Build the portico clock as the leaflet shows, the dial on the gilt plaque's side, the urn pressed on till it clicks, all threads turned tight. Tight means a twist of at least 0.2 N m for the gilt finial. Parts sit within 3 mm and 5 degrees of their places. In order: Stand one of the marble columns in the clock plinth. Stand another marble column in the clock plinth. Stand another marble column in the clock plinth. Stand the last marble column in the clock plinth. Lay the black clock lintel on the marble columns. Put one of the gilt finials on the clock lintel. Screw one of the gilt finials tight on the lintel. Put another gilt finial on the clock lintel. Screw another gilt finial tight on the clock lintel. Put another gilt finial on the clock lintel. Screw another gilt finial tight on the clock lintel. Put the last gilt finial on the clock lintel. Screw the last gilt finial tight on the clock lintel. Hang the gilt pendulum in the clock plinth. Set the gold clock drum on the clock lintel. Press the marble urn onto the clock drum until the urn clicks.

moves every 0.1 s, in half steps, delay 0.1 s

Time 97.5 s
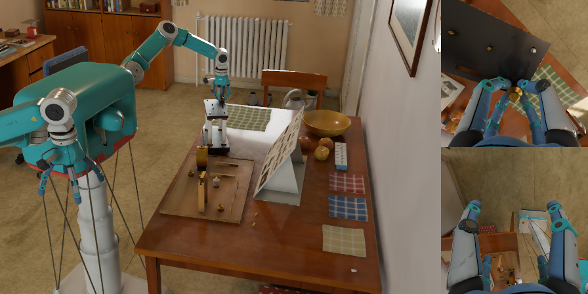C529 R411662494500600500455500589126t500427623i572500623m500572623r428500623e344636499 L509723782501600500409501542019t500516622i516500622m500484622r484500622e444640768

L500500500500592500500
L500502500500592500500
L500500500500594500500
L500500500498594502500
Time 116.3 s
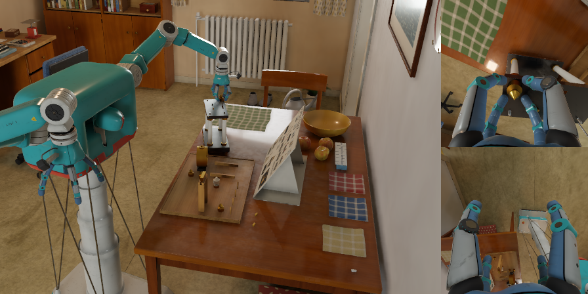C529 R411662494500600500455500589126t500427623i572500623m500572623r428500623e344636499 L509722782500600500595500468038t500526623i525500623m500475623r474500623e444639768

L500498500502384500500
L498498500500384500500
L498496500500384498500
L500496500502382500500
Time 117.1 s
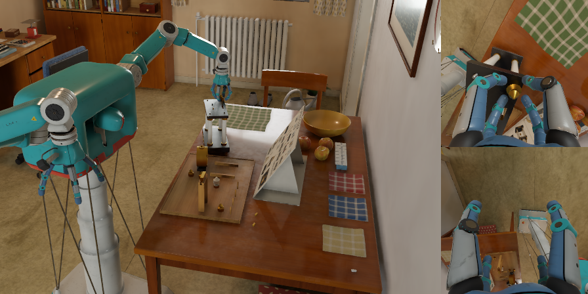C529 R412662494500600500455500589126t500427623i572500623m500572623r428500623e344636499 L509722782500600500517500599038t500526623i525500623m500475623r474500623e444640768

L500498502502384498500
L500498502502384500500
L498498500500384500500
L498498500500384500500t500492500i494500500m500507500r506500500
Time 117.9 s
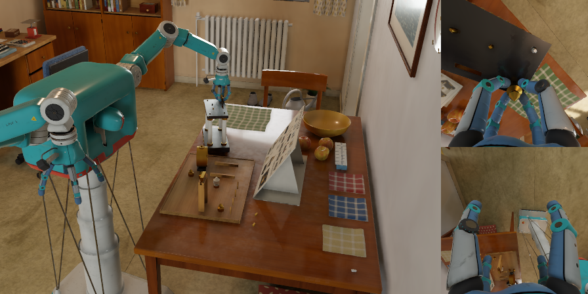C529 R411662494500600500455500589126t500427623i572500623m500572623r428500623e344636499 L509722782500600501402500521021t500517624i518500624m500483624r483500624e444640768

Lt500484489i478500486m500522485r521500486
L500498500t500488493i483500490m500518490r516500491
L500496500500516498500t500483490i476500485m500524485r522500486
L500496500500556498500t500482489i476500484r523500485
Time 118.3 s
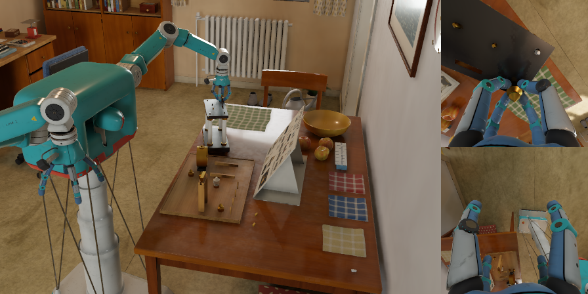C529 R411662494500600500455500589126t500427623i572500623m500572623r428500623e344636499 L509723782500600500403500524019t500516622i516500622m500484622r484500622e444640768

L500496500500588500500i475500484m500525484
L500496500498602500500
L500496500498604500500
L498496500500604500500
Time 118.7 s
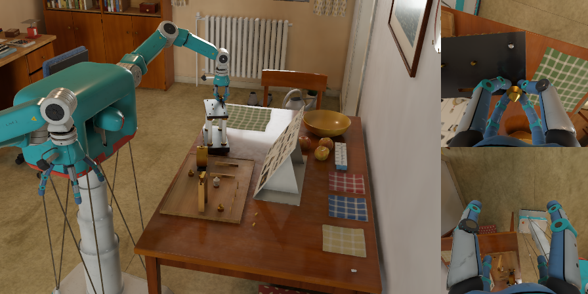C529 R412662494500600500455500589126t500427623i572500623m500572623r428500623e344636499 L509723782500600500442500581018t500516622i516500622m500484622r485500621e444640768

L498496500500604500500
L498496500500604502500t500482490
L498496500500604500500
L498496500498604500500
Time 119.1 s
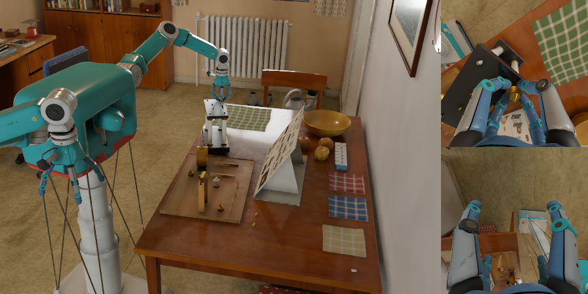C529 R412662494500600500455500589126t500427623i572500623m500572623r428500623e344636499 L509723782500600501515499599018t500516622i516500622m500484622r484500621e444640768

L498496500498604500500
L498496500500604500500t500480488i472500481m500528481r526500482
L498496500500604500500t500482489i475500484m500525484r523500485
L498496500500604502500
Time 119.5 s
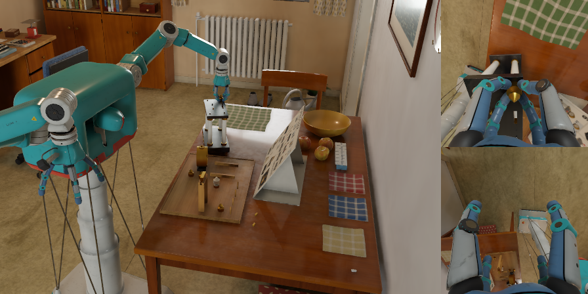C529 R412662494500600500455500589126t500427623i572500623m500572623r428500623e344636499 L509723782500600500580500560018t500516622i516500622m500484622r484500621e444640768

L498496502498604502500
L498496502498606500500
L498496502500606500500
L498496502500604500500t500480488i472500481m500528481r526500482
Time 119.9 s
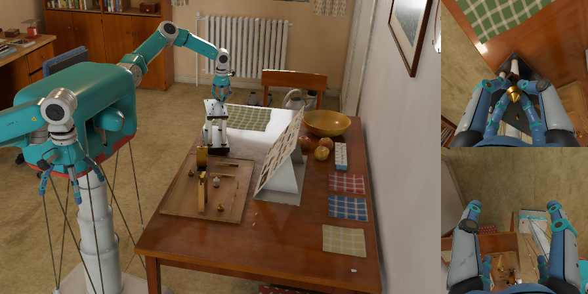C529 R412662494500600500455500589126t500427623i572500623m500572623r428500623e344636499 L509723782500600501599500487018t500516622i516500622m500484622r484500621e444640768

L498496502498604500500t500478485i469500477m500531477r529500478
L498496502498604500500t500475483i467500473m500534473r532500475
L498496502500604500500m500534474
L498496502500604500500i467500474
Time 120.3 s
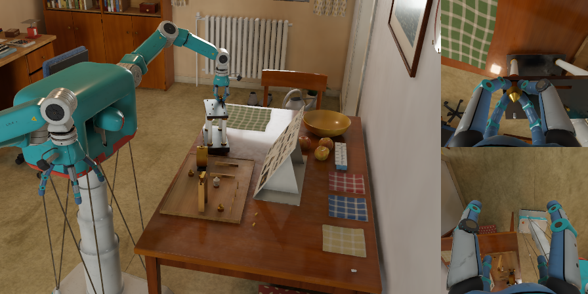C529 R412662494500600500455500589126t500427623i572500623m500572623r428500623e344636499 L509723782500600500563500422017t500515622i516500621m500484622r485500621e444640768

L498496502500604500500
L498496502500606502500
L500496502500590502500
L498496502500550500500
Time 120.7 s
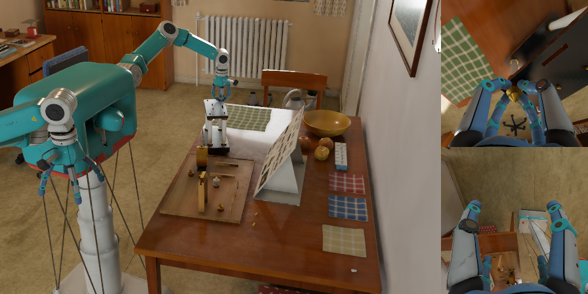C529 R412662494500600500455500589126t500427623i572500623m500572623r428500623e344636499 L509723782500600501495501400017t500515622i515500621m500484622r484500621e444640768

L498496502
L498496502500504500500
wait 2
Lt500484491i478500487m500522487r521501487
Lt500497499i496500499m500504499r504500499
Lt500501500i501500500m500499500r499500500
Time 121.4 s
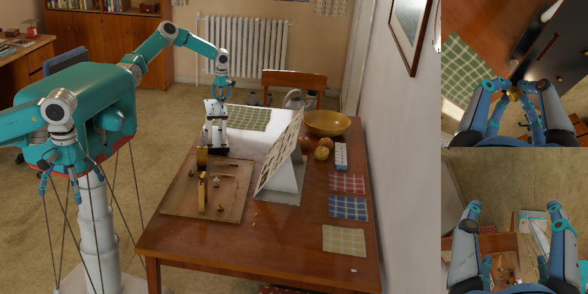C529 R412662494500600500455500589126t500427623i572500623m500572623r428500623e344636499 L509723782500600500489500401018t500516622i516500622m500484622r484500621e444640768

Lt500502500i502500500m500498500r498500500
Lt500503499i503500499m500497499r497500499
Lt500505500i505500500m500494500r495500500
Lt500506500i507500501m500493501r493500501
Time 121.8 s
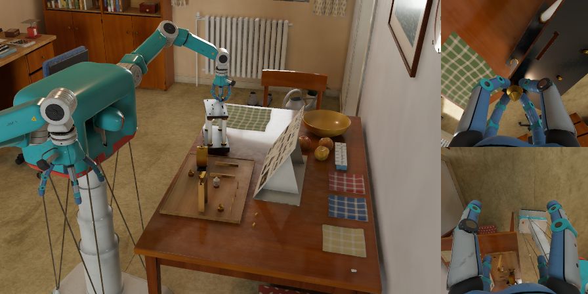C529 R412662494500600500455500589126t500427623i572500623m500572623r428500623e344636499 L509723782500600501488501401025t500520622i519500622m500482622r481500622e444640768

hold
L500498500m500496501
hold
hold
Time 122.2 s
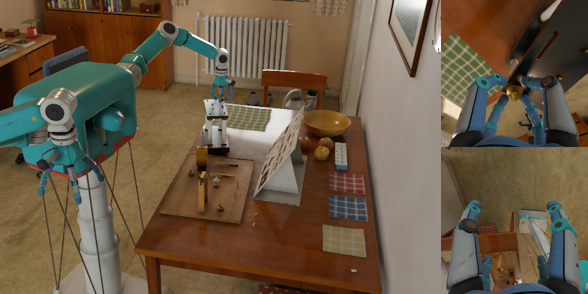C529 R412662494500600500455500589126t500427623i572500623m500572623r428500623e344636499 L509723782500600501488501401037t500525623i525500623m500475623r475500623e444640768

hold
L500472500
L500446496
L499436474500498500500
L496446448500496500500
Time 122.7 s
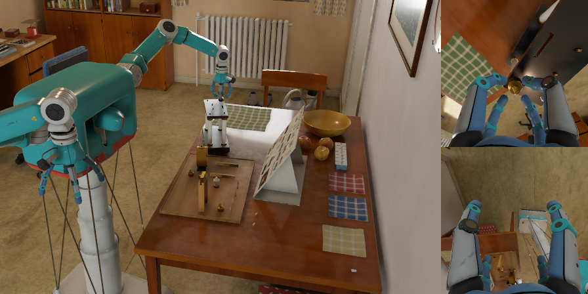C529 R412662494500600500455500589126t500427623i572500623m500572623r428500623e344636499 L509716782500600501488501401037t500525623i525500623m500475623r475500623e443635766

L497470416500494500500
L498496390500490500500
L495508376500490500500
L495510374498490500500
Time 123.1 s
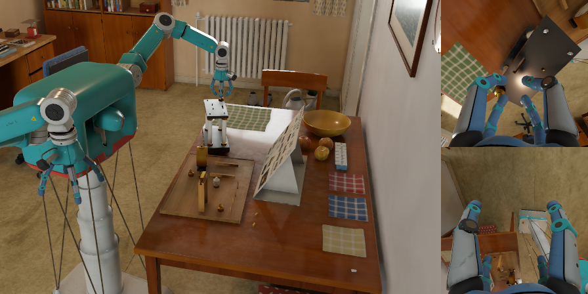C529 R411662494500600500455500589126t500427623i572500623m500572623r428500623e344636499 L509712762500600501494501400037t500525623i525500623m500475623r475500623e442630764

L495510374498490500500
L495510376500490500500
L497510376500490500500
L497512376498488500500e554618500
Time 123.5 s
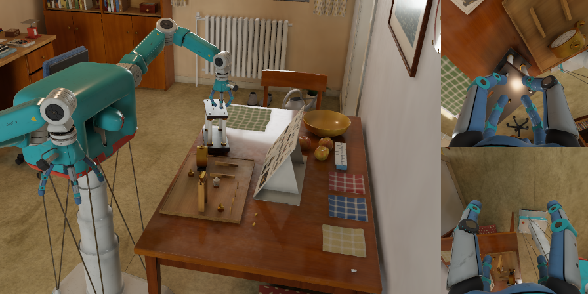C529 R411662494500600500455500589126t500427623i572500623m500572623r428500623e344636499 L508714735500600501500501400037t500525623i525500623m500475623r475500623e448647768

L497512376498488500500
L497512374500490500500
L495514374500490500500
L495516376500490500500
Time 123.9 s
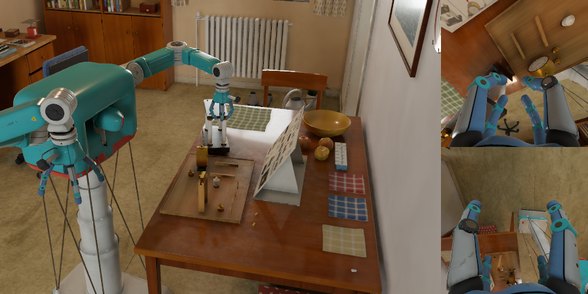C529 R411662494500600500455500589126t500427623i572500623m500572623r428500623e344636499 L508717708500600500508500400037t500525623i525500623m500475623r475500623e463668760

L495516378500490498500
L495516376500490498500
L495518376500490500500
L495520376498490500500e552524404
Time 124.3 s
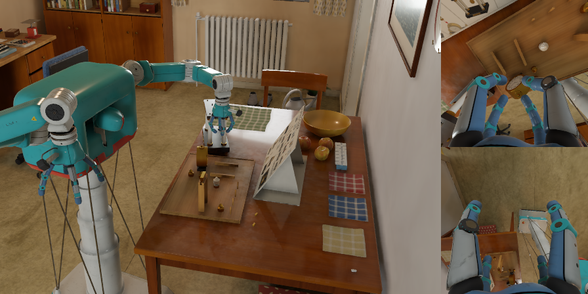C529 R412662494500600500455500589126t500427623i572500623m500572623r428500623e344636499 L508721681500600501516501401037t500525623i525500623m500475623r475500623e477680741

L495522378498490500500e546514400
L495520378500490500500
L495522378500490498500
L495522378498490498500
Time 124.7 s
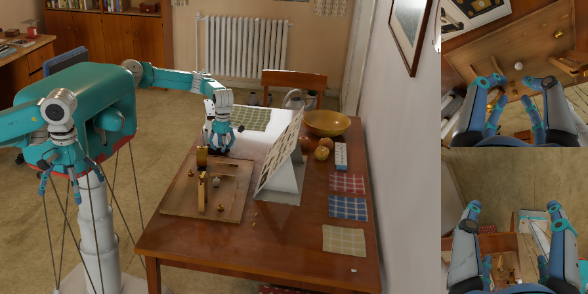C529 R412662494500600500455500589126t500427623i572500623m500572623r428500623e344636499 L508726654499600501524501403037t500525623i525500623m500475623r475500623e486684719

L494526380498490500500
L494534384500490500500
L496556396500492498500
L497578416498494498500
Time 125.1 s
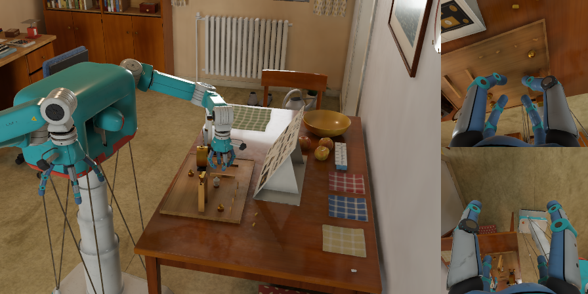C529 R412662494500600500455500589126t500427623i572500623m500572623r428500623e344636499 L507734628499600501531501405037t500525623i525500623m500475623r475500623e487688695

L498594446498496498500
L497596474
L498576492
L498550500
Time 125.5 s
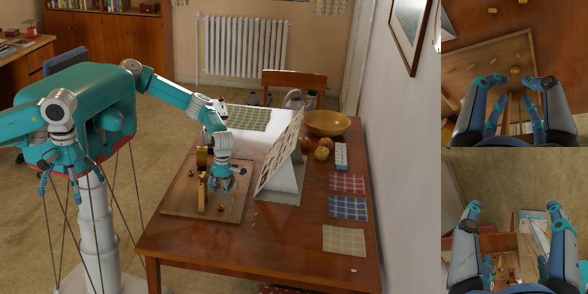C529 R412662494500600500455500589126t500427623i572500623m500572623r428500623e344636499 L507754618500600500533501406037t500525623i525500623m500475623r475500623e483696686

L498524502
L500506502
hold
hold
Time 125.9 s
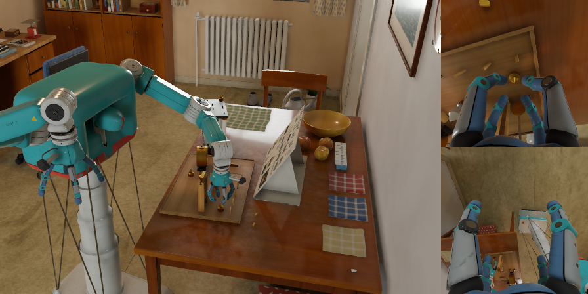C529 R412662494500600500455500589126t500427623i572500623m500572623r428500623e344636499 L507759618500600500533500406037t500525623i525500623m500475623r475500623e482697685

L498514500
L498532500
L498538500
L498534502
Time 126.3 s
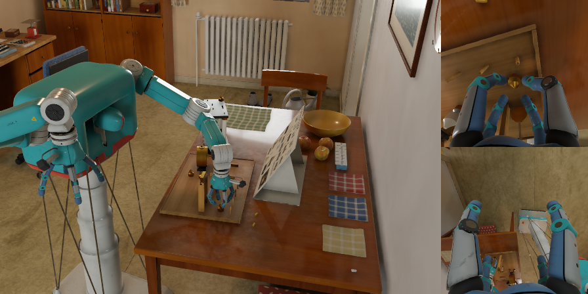C529 R412662494500600500455500589126t500427623i572500623m500572623r428500623e344636499 L507764618500600500533500406037t500525623i525500623m500475623r475500623e481699684

L498528500
L498524500
L500514500
hold
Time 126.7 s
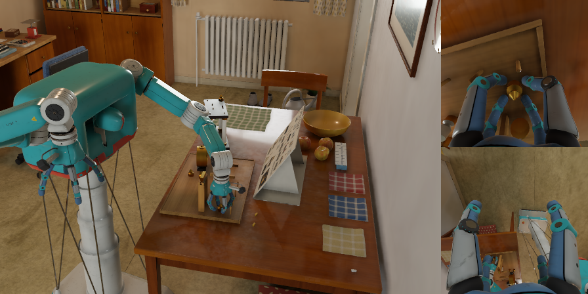C529 R412662494500600500455500589126t500427623i572500623m500572623r428500623e344636499 L507770618500600500533500406037t500525623i525500623m500475623r475500623e479701683

hold
Lt500497500i496500500m500504500r503500500
Lt500489500i488500500m500512500r511500500
hold
Lt500499500i497500499m500503499r503500499
